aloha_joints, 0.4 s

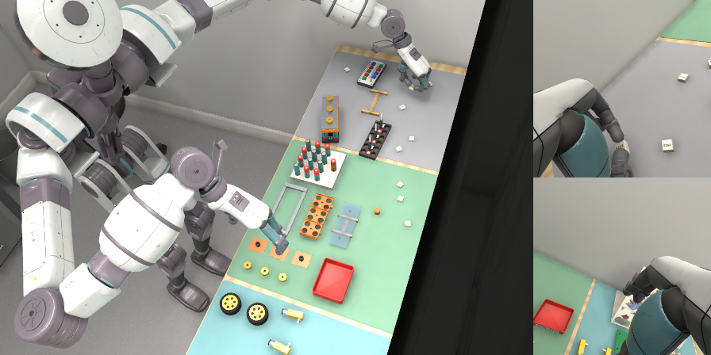R joints 100 48 -66 126 -120 97 -110, 628 -121 408, 0 0 -100, 100 0 0, 119, tips 21 -14 152, 30 130 154, 6 130 155. L joints 82 78 -89 64 122 -34 -42, 655 777 65, 0 0 -100, -99 15 0, 3, tips 24 -42 134, 27 -73 136, 9 -56 78. Torso joints 514. Base. Camera 1128 -562 1558, -40 42 -82, 83 54 -14
[1.434, 1.365, -1.555, 1.118, 2.133, -0.595, -0.733, 0.02, 0.024, -0.042, 0.134, 0.027, -0.073, 0.136, 0.009, -0.056, 0.078, 1.754, 0.835, -1.154, 2.193, -2.091, 1.693, -1.927, 1.00, 0.021, -0.014, 0.152, 0.030, 0.130, 0.154, 0.006, 0.130, 0.155, 0.514, 0.000, 0.000, 0.000]

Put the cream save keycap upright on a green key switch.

[1.377, 1.597, -1.585, 1.429, 1.939, -0.434, -0.388, 0.00, 0.025, -0.049, 0.130, 0.028, -0.067, 0.132, 0.009, -0.056, 0.078, 1.754, 0.835, -1.154, 2.194, -2.092, 1.694, -1.927, 1.00, 0.021, -0.014, 0.152, 0.030, 0.130, 0.154, 0.006, 0.130, 0.155, 0.514, 0.000, 0.000, 0.000]
